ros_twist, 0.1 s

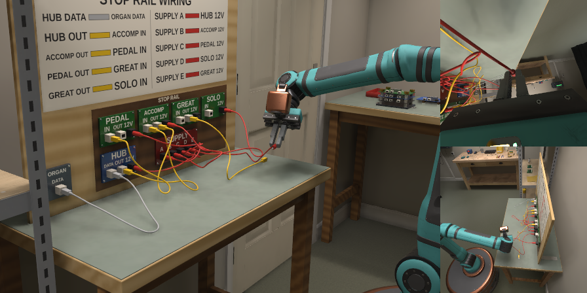R 499 -137 977, 24 73 -64, -95 32 1, 10. Base. Camera 577 1347 1374, 6 -96 -27, -100 -6 1

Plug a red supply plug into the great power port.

twist: {linear: {x: 0.048, y: 0.008, z: 0.067}, angular: {x: 0.03, y: -0.02, z: -0.70}}
gripper: {position: 0.000}
cmd_vel: {linear: {x: 0.000, y: 0.000}, angular: {z: 0.00}}
